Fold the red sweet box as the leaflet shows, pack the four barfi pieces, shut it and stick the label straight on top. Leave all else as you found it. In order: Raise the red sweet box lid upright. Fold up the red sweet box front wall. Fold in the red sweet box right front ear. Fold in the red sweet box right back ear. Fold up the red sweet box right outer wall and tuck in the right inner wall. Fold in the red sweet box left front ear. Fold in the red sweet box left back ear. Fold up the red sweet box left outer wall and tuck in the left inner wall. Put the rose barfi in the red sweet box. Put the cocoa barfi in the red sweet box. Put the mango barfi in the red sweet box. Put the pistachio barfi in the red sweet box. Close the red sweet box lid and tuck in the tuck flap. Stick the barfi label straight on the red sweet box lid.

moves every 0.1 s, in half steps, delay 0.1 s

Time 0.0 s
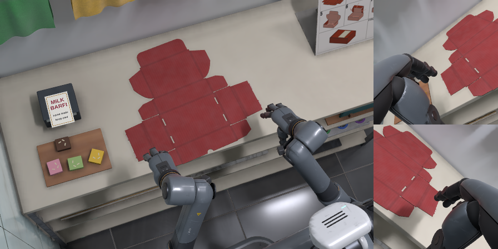C570 R591908395500600500459500591096t517487622i529606624m506607625r482607621e649921329 L503892353501600500541500409096t517513622i529394623m506393625r482393621e512915279

hold
B505500500
B518500500
B534500500
B545500500
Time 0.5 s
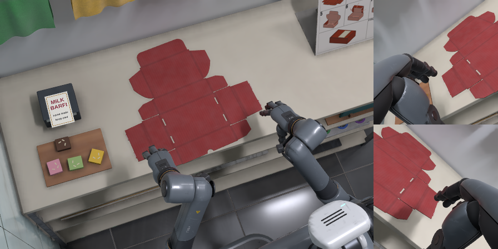C570 R590907398500600501459499591096t517487622i529606624m506607625r482607621e648921332 L502891356501600501541500409096t517513622i529394623m506393625r482393621e511915282

B548500500
B544500500
B533500501
B517500501
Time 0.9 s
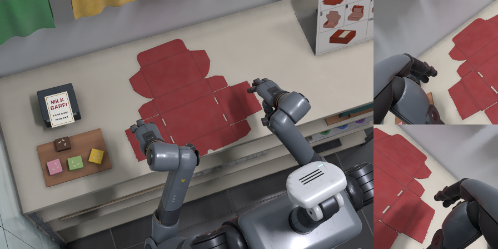C570 R580909418501600500459501591096t517487622i529606623m506607625r482607621e640921350 L493893377501600499541499409096t517513622i529394623m506393625r482393621e503915299

hold
hold
hold
hold
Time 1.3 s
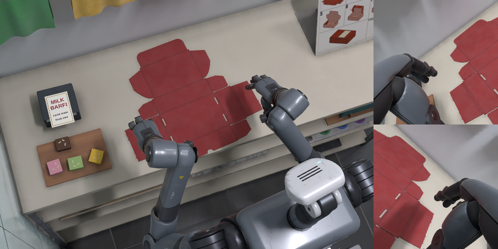C570 R580908419500600500459500591096t517487622i529606623m506607625r482607621e638921354 L492892377501600500542500409096t517513622i529394623m506393625r482393621e501915303

hold
hold
hold
hold
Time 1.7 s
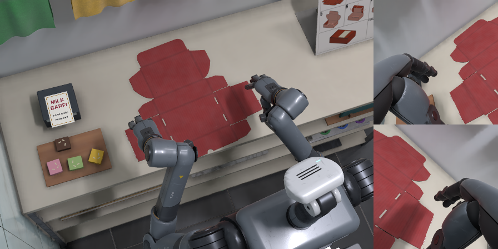C570 R580908420500600500459500591096t517487622i529606623m506607625r482607621e638921354 L492892378501600500542499409096t517513622i529394623m506393625r482393621e501915303

R500506500e500506500 L500506500e500506500
R500520502e500520500 L500520502e500520500
R500532500e500532500 L500532500e500532500
R500534500e498536502 L500532500e500534502
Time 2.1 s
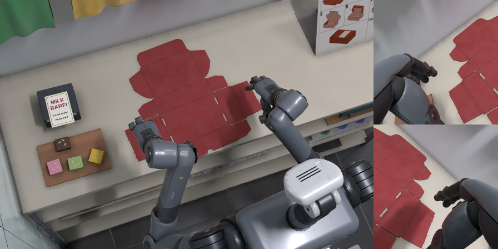C570 R580911419500600500459500591096t517487622i529606623m506607625r482607621e638923354 L492895377501600500542500409096t517513622i529394623m506393625r482393621e501917303

R500522500e498524502 L500522500e498524502
L500508500
hold
hold
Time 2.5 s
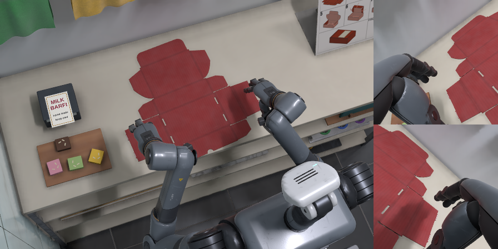C570 R580915420500600500459500591096t517487622i529606623m506607625r482607621e638928354 L492899378501600500542500409096t517513622i529394623m506393625r482393621e501922303

hold
hold
hold
Lm500512501r501507501
Lm500543489r503532498
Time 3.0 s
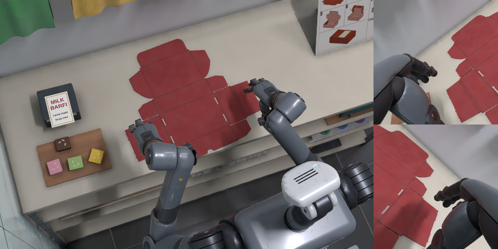C570 R580915419500600500459500591096t517487622i529606623m506607625r482607621e638928354 L492899377501600500542500409096t517513622i529394623m506393625r482393621e501922303

Li500501500m500559465r505561475
Lm500545456r504557450
Lm500521465r502532453
Lr500508473
